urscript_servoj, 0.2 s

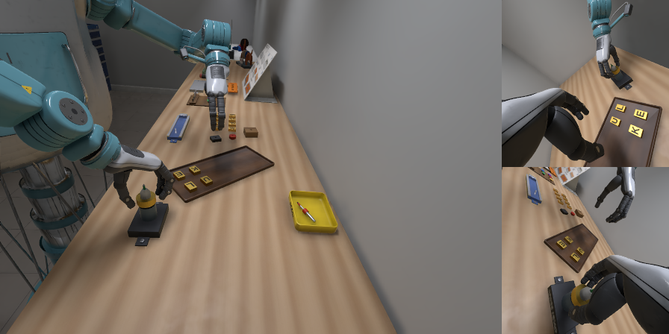R joints 107 14 -138 103 46 -11 58, 425 -6 74, 0 0 -100, 37 93 0, 45, tips 15 17 124, 21 77 125, 4 77 125. L joints 36 60 -31 119 74 -68 -7, 429 244 170, 0 0 -100, -66 76 0, 59, tips 15 -10 124, 21 -84 126, 4 -84 125. Torso joints 385. Base. Camera 776 -279 423, -33 78 -53, 89 45 9
servoj([1.8634, 0.2451, -2.4153, 1.7913, 0.8062, -0.1900, 1.0171]) # right
rq_move(134) # right
set_thumb([0.015, 0.017, 0.124]) # right
set_index([0.021, 0.077, 0.125]) # right
set_middle([0.004, 0.077, 0.125]) # right
servoj([0.6262, 1.0540, -0.5417, 2.0802, 1.2980, -1.1952, -0.1255]) # left
rq_move(98) # left
set_thumb([0.015, -0.010, 0.124]) # left
set_index([0.021, -0.084, 0.126]) # left
set_middle([0.004, -0.084, 0.125]) # left
set_torso([0.385])
set_base([0.000, 0.000, 0.0000])

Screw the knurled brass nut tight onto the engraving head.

servoj([1.9293, 0.1583, -2.5290, 1.7364, 0.8516, -0.0078, 0.9708]) # right
rq_move(97) # left
set_thumb([0.015, -0.009, 0.124]) # left
